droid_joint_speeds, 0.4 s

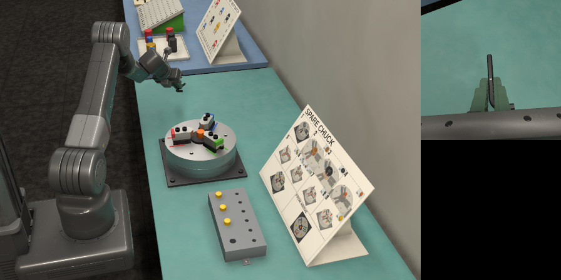R joints -71 69 56 -45 26 47, 430 721 103, 47 43 -77, 82 -54 20, 8. Torso joints 509. Base. Camera 195 -969 1051, 17 79 -59, 98 -22 0

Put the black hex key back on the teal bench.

[-0.19, 0.38, -0.48, -0.17, -0.06, 0.72, 1.00, 0.000, 0.000, 0.000, 0.000]
